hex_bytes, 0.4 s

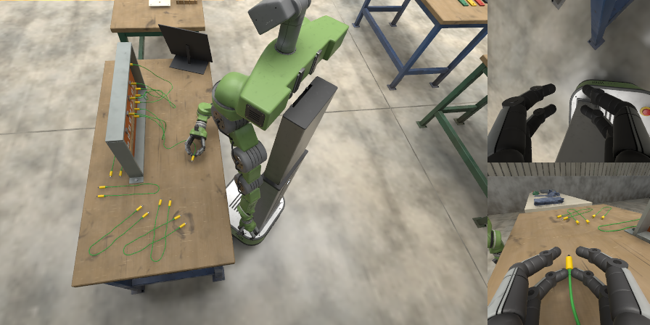R -171 1220 733, -18 31 -93, -98 0 19, 22, tips 18 -19 147, 18 19 146, -18 10 144, -18 -8 143. L 156 1542 396, 15 96 -25, -78 27 56, 40, tips 18 28 147, 18 -28 147, -18 -28 147, -18 28 147. Base. Camera 2112, 7 87 49, 100 -8 0

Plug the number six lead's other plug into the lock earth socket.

8B87F47C3800800800D3A800800800800800800800800800800800800800800800800800800AE1800800800800800800800800800800800800800800800
